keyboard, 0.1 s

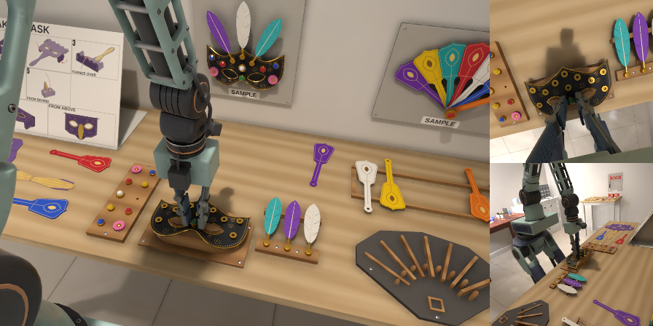R -86 543 437, 0 100 0, 97 0 -23, 20. Camera 615, 2 67 74, 100 -3 0

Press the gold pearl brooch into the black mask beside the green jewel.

> a1 r6 w1
